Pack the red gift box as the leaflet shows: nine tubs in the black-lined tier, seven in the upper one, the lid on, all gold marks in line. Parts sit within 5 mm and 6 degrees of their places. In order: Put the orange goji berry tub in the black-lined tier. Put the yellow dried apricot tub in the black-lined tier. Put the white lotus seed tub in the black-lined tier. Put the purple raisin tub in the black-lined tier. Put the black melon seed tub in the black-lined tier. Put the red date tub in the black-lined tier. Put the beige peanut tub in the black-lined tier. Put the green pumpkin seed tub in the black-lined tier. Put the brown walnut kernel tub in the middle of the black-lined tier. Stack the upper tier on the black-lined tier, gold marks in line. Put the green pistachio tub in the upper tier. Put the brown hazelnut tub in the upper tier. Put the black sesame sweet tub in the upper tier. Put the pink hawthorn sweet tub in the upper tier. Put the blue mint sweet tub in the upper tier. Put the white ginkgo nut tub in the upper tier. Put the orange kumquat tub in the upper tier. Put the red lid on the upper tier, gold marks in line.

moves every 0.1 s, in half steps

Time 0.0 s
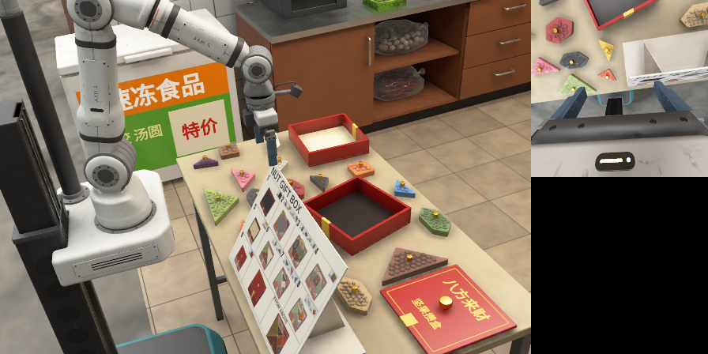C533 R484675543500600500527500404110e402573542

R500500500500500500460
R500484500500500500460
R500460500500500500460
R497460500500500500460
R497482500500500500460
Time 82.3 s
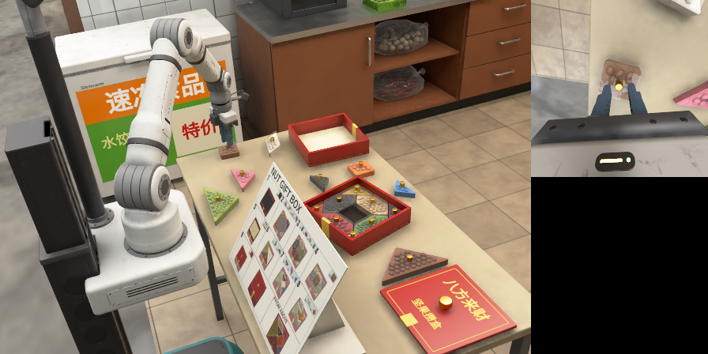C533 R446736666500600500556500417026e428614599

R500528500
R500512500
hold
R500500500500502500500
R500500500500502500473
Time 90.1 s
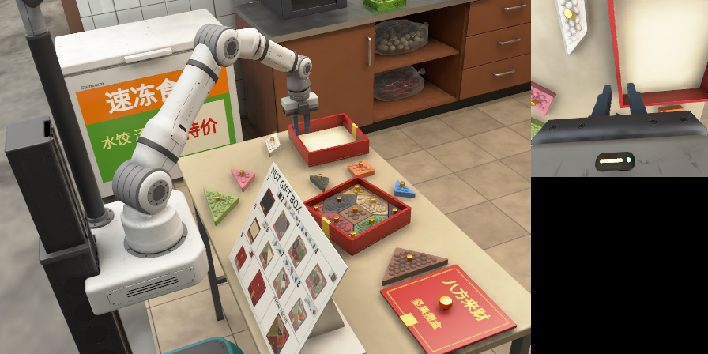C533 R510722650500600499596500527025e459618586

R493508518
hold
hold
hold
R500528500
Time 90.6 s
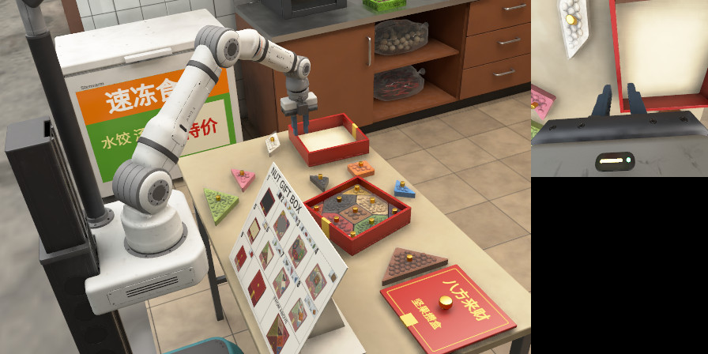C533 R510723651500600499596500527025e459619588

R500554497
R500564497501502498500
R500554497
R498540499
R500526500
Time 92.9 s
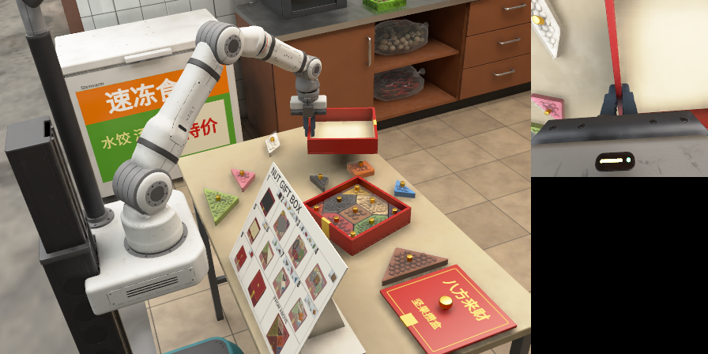C533 R518718636499600500598501480008e462613579

R550482422500580497500
R548488425500580497500
R545492429500580497500
R544494430498580496500
R543494432498580496500
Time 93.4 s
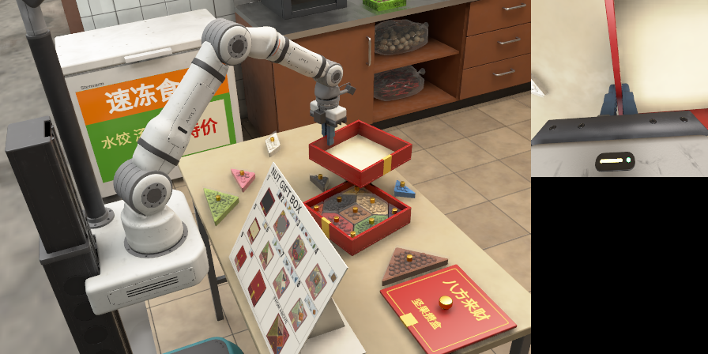C533 R531715616498600501556502417008e467610568

R543496432498580496500
R544498430500578497500
R544498430498578499500
R544496427496580499500
R546496424496580499500
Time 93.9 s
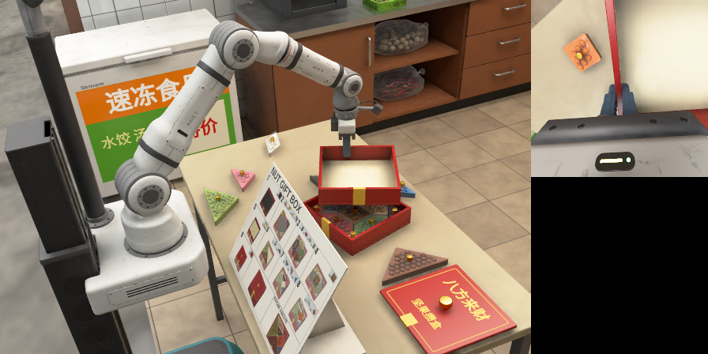C533 R543715598499600502481502402008e472609559

R550498420497580497500
R552500414497578497500
R552504414497572500500
R545508426496556502500
R533512444496538502500
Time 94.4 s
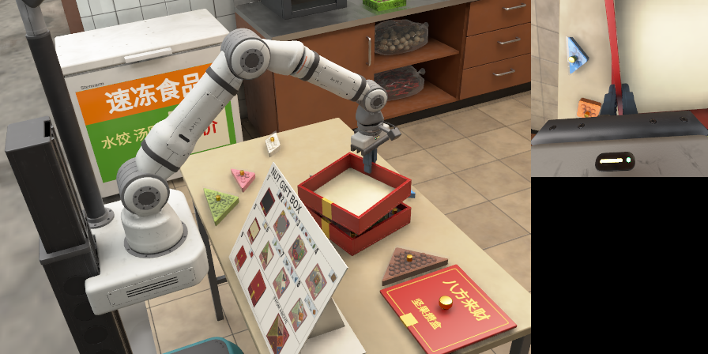C533 R556717576501600502423502437008e479612549

R515508469497520500500
hold
hold
R497496500495500503500
hold
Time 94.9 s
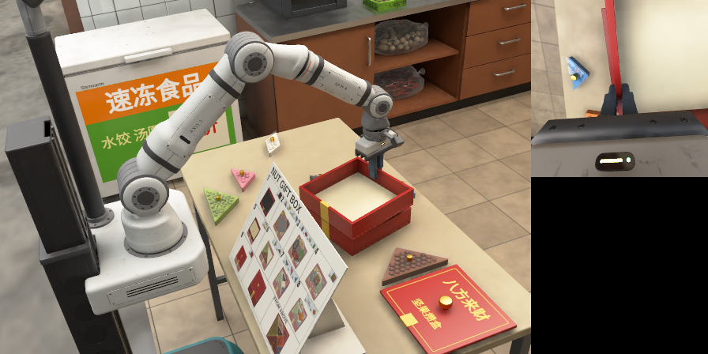C533 R558718572502600501417502444008e481613548

hold
hold
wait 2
R496496499
hold
hold
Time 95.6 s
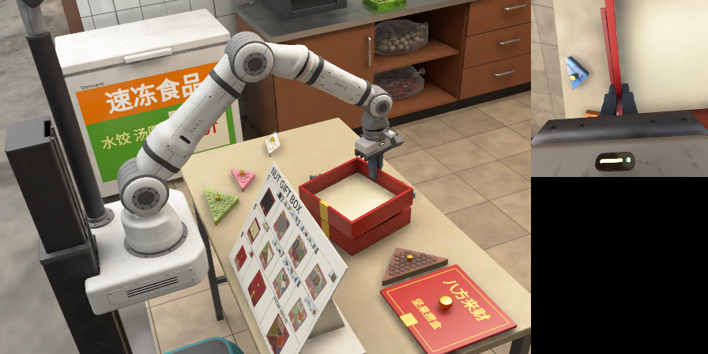C533 R558718572502600501417502444008e480613548

R498496499496500505500
hold
R501500508496500502500
R504508524493500502500
R503512531
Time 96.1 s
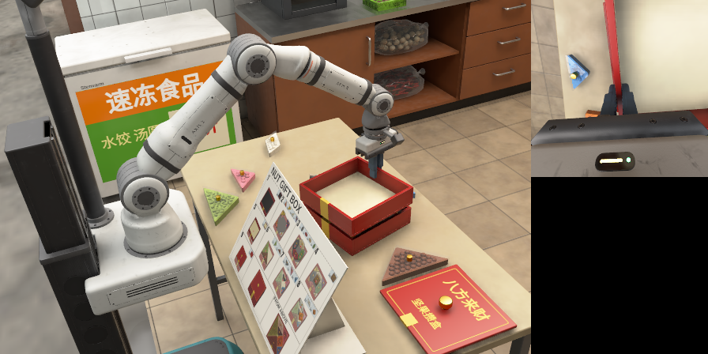C533 R559720575500600498417499444008e482615550

R503510525
R500502513
R497502503
R499504502
R498504499
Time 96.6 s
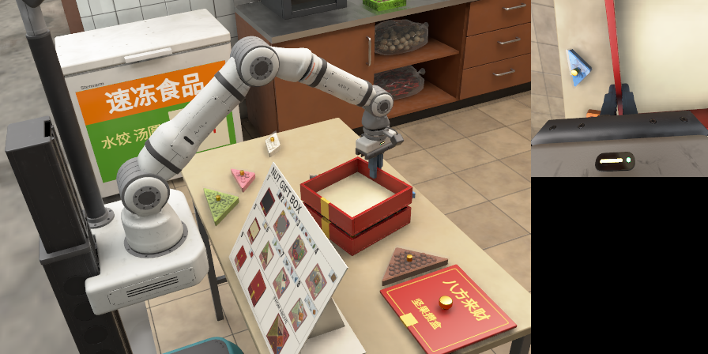C533 R559722578500600498417499444008e483617552

R498502499
R498502499
R498502499
R498504499
R497504497499500502500
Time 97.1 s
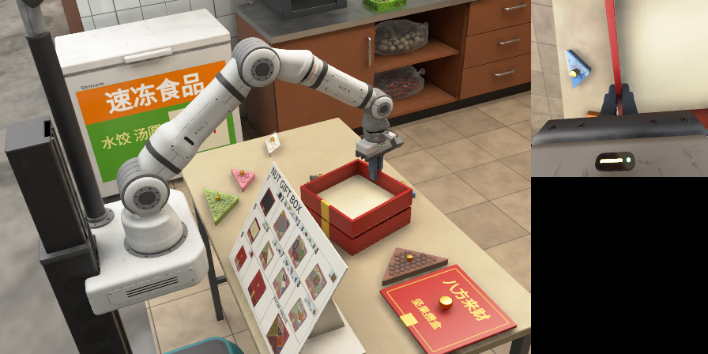C533 R559724578500600499417500444008e484618552

R497504497500500500500
R497502497
hold
hold
hold
R498500499501500498510
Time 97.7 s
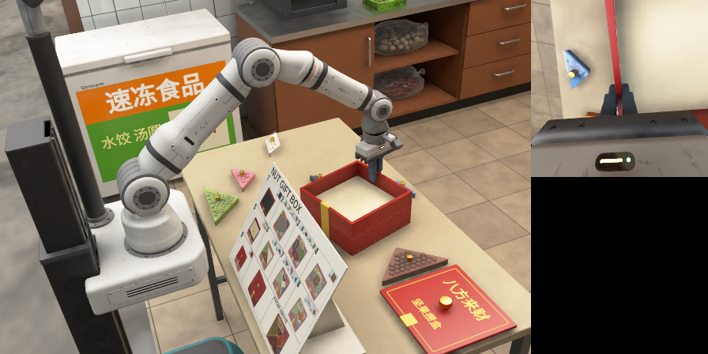C533 R559725578501600499417500444008e484618552

hold
hold
hold
R500494500
R500464500
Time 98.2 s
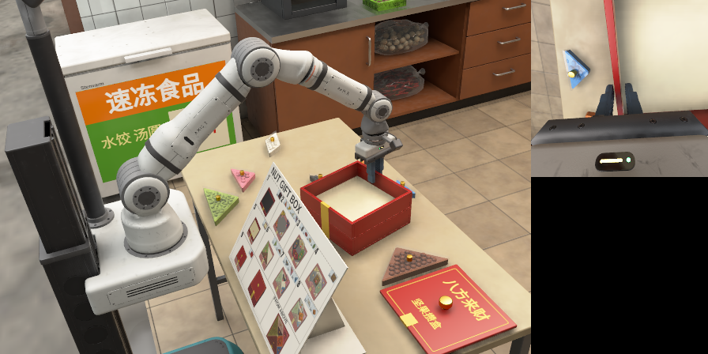C533 R559725578501600500417501444018e483618552

R499428502501500498509
R489400501
R473394501500494500500
R432426507500478503500
R391468514502462504500
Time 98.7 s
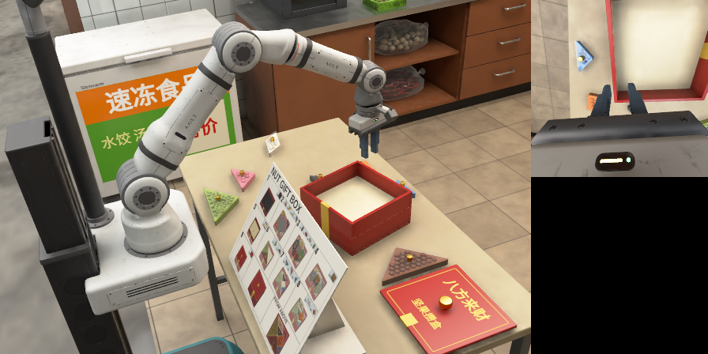C533 R552703579501600500422501438027e472605549

R370490518503450505500
R366498515503442505500
R366502515504436508500
R366502515504430508500
R366502515501426508500
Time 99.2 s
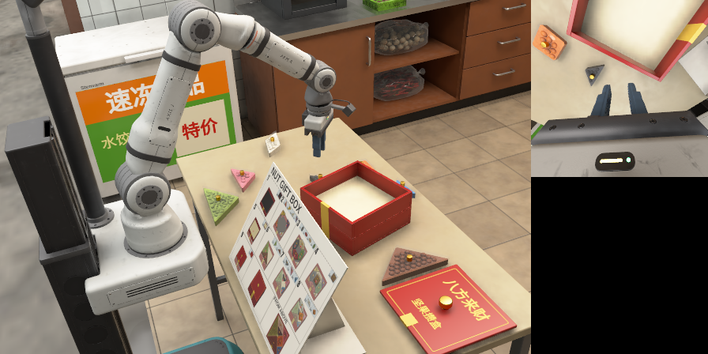C533 R516702583496600503466501406027e451591546

R365504514500424510500
R365508514500424510500
R366510512500424510500
R366514512497424510500
R369518512495426509500
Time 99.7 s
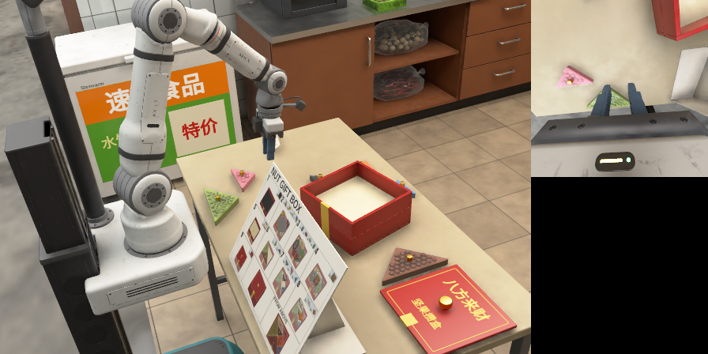C533 R480704587488599495536500407027e433584545

R371526513496430507500
R373532513496434507500
R380546511495442506500
R396560511496450505500
R430564507496462505500
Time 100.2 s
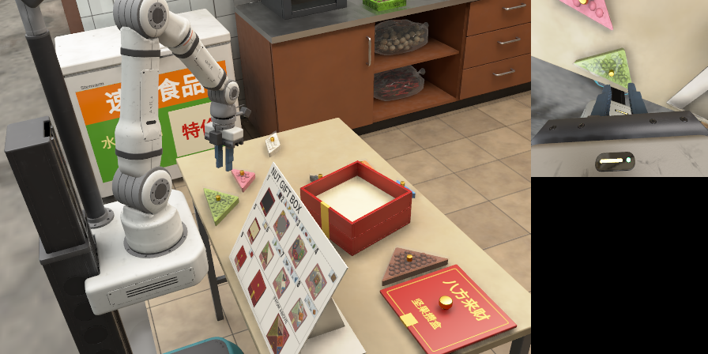C533 R448715590489598484581499441027e424584550

R463558504497476503500
R486536501500488503500
R496514499
hold
R500500500500500500500
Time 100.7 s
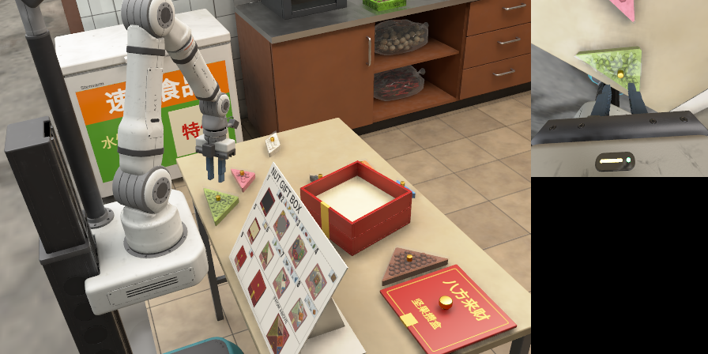C533 R443723590489598482587500451027e426586558

R500504500
R498526496
R499550492
R499560489498500499500
R496554489
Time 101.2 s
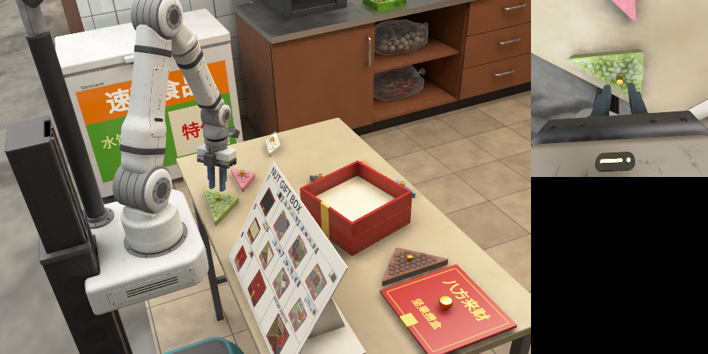C533 R443732588490598481587500451027e430590565

R496538492
R498524496
R500512497
R498504499
hold
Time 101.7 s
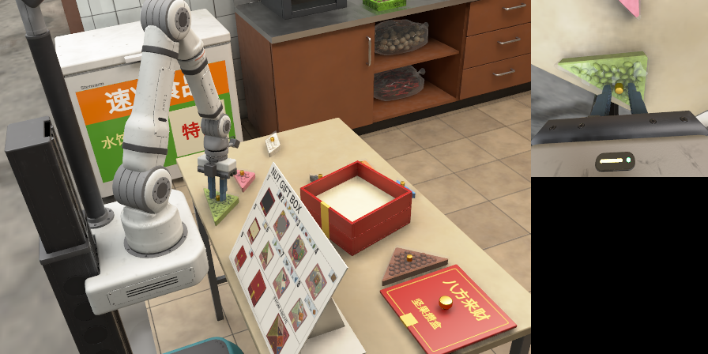C533 R442738587490598481587500451027e433593570

R500500500500500500473
hold
hold
hold
hold
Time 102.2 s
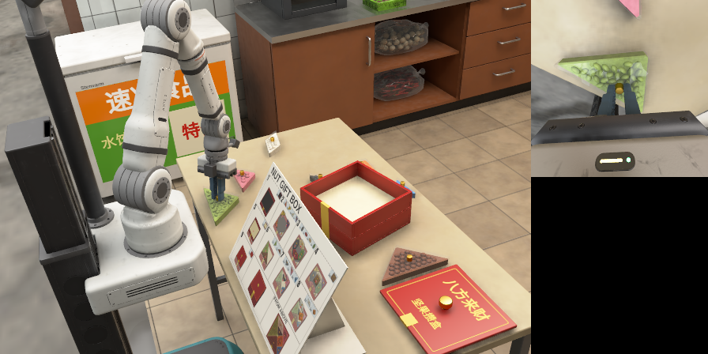C533 R442738587490598481587499451013e433593570

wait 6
R502500501
hold
hold
hold
R500466500
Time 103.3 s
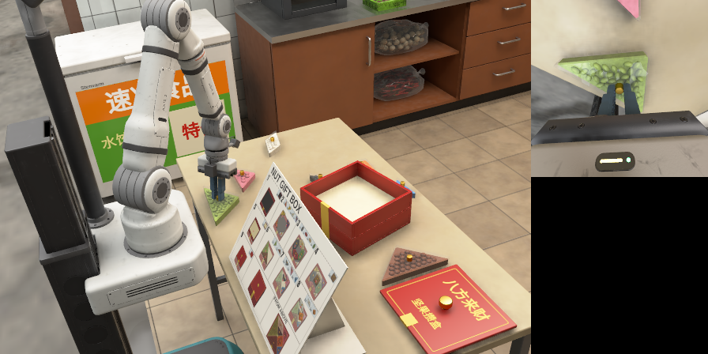C533 R442738587490598481587500451013e433593570

R506430499500502500500
R521402494500512500500
R543392491500524500500
R571402488500534500500
R594422483500540500500
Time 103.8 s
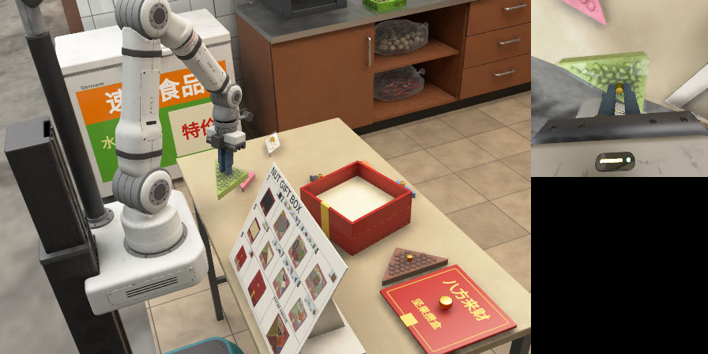C533 R454712585487598485576500435013e426583549

R610446479499546502500
R619462478499550502500
R624478477498552499500
R627488477498554499500
R629496478498554499500
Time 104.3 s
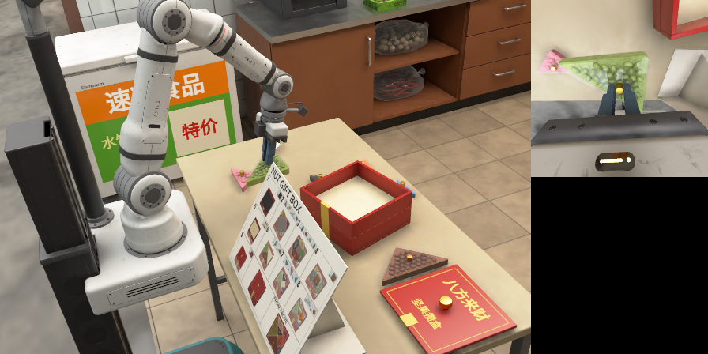C533 R486704579480598492537500407013e437585545

R629500478498554499500
R627502477500552497500
R628504476501548498500
R627506477500544500500
R619510478500538500500
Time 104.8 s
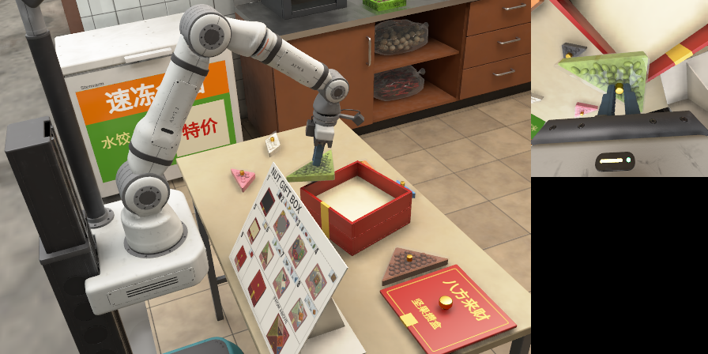C533 R520705573478598502493500400013e458594545

R594514483498528499500
R565518486500518497500
R535512492
R511504499
R500500500
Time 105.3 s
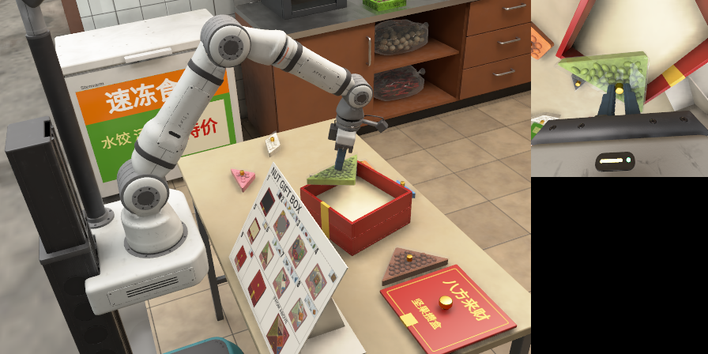C533 R532707571480598504482500402013e469601545

hold
hold
hold
R498510499499502502500
R498522499
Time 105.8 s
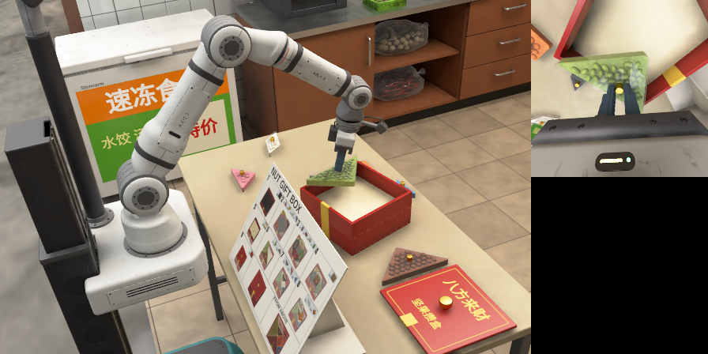C533 R532709571479598504481500402013e469601545

R500528500
R500528500
R500530500500500500500
R500532500
R500530500
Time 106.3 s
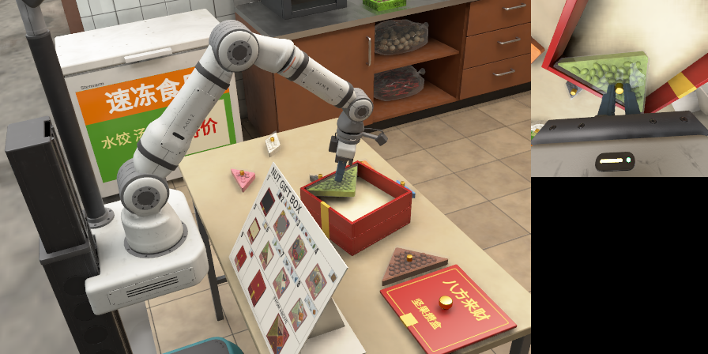C533 R532718571479598503481499402013e473605546

R498526499
R497520500
R497514503
R497508503
R497506500
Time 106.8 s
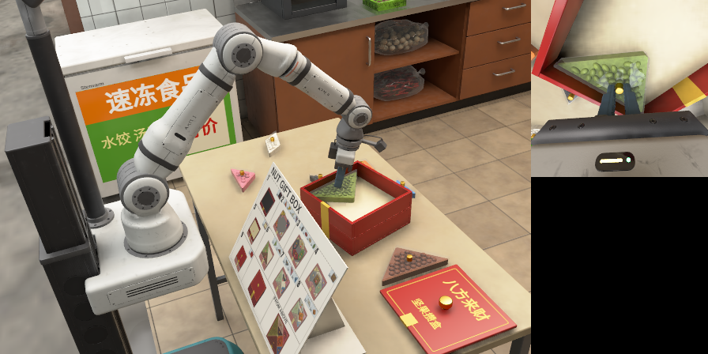C533 R531722571479598503481499402013e475607547

hold
hold
R500502500500500500510
R500502500500500500506
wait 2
R501482498
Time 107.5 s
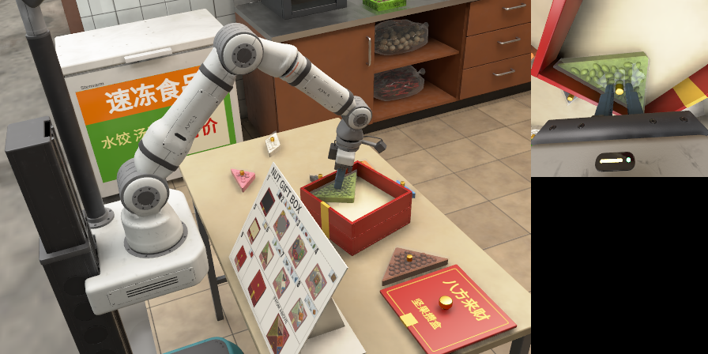C533 R531723571479598503481499402019e475607547

R502450494
R517434467500500497500
R541446428499498494500
R561468397498496493500
R567486387499496492500
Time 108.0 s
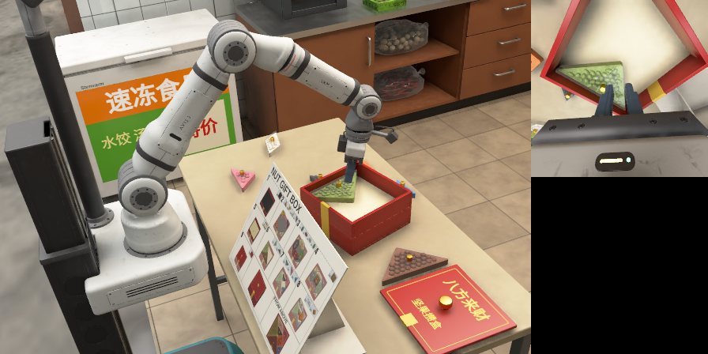C533 R537711561482598503482500402019e473603539

R567496387499496489508
R565502385497494487500
R566508384497494487500
R567514387497494487500
R565522388497496487500
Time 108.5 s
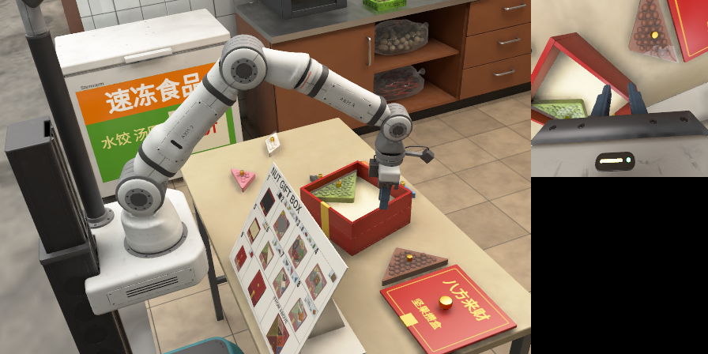C533 R557711526492600501487500401027e480608526

R562534393497496487500
R550544414498496490500
R532552448499498494500
R516542477498498496500
R506520492
